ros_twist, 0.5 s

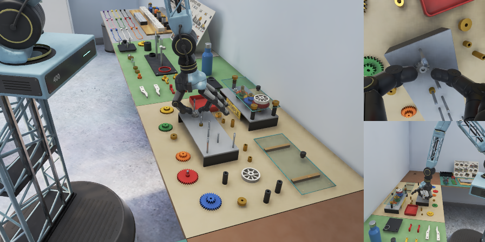R 555 195 66, 15 3 -99, 98 9 16, 21, tips 0 -23 158, 30 115 164, 0 21 160, -30 116 164. Base. Camera 670 -787 666, -14 83 -54, 99 17 0

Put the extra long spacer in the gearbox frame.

twist: {linear: {x: 0.038, y: 0.005, z: 0.096}, angular: {x: -0.01, y: 0.03, z: -0.42}}
gripper: {position: 0.023}
thumb: {thumb_x: 0.000, thumb_y: 0.000, thumb_z: 0.000}
index: {index_x: 0.000, index_y: 0.013, index_z: -0.010}
middle: {middle_x: 0.000, middle_y: 0.000, middle_z: 0.000}
ring: {ring_x: 0.000, ring_y: 0.005, ring_z: -0.003}
cmd_vel: {linear: {x: 0.000, y: 0.000}, angular: {z: 0.000}}
